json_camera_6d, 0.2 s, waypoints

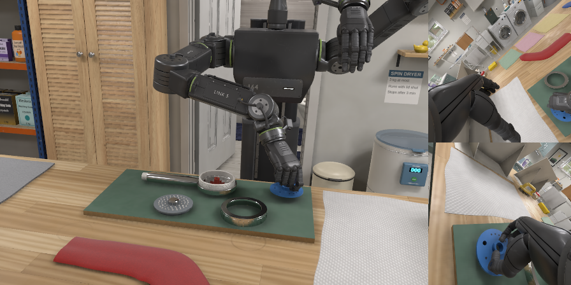R 175 112 943, -2 94 34, 49 30 -82, 10, tips 15 23 91, 15 54 92, 5 37 54, -8 33 49, -18 34 44. L 276 -169 832, -2 94 33, 17 -33 93, 81, tips 13 10 103, 18 -89 104, 3 -90 105, -11 -90 102, -24 -88 86. Camera 446, 2 -94 -33
{"right": {"position": [0.175, 0.112, 0.943], "rotation": [0.871, -0.146, 0.469, 0.491, 0.302, -0.817], "gripper": 0.010, "thumb": [0.015, 0.023, 0.091], "index": [0.015, 0.054, 0.092], "middle": [0.005, 0.037, 0.054], "ring": [-0.008, 0.033, 0.049], "little": [-0.018, 0.034, 0.044]}, "left": {"position": [0.276, -0.169, 0.832], "rotation": [-0.986, -0.072, 0.151, 0.166, -0.327, 0.930], "gripper": 0.081, "thumb": [0.013, 0.010, 0.103], "index": [0.018, -0.089, 0.104], "middle": [0.003, -0.090, 0.105], "ring": [-0.011, -0.090, 0.102], "little": [-0.024, -0.088, 0.086]}}

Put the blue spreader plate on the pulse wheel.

{"right": {"position": [0.151, 0.082, 0.937], "rotation": [0.937, -0.098, 0.335, 0.348, 0.323, -0.880], "gripper": 0.000, "thumb": [0.015, 0.030, 0.088], "index": [0.017, 0.045, 0.088], "middle": [0.005, 0.038, 0.053], "ring": [-0.009, 0.034, 0.048], "little": [-0.018, 0.035, 0.043]}, "left": {"position": [0.277, -0.169, 0.832], "rotation": [-0.986, -0.071, 0.151, 0.166, -0.325, 0.931], "gripper": 0.081, "thumb": [0.013, 0.010, 0.103], "index": [0.018, -0.089, 0.104], "middle": [0.003, -0.090, 0.105], "ring": [-0.011, -0.090, 0.102], "little": [-0.024, -0.088, 0.086]}}
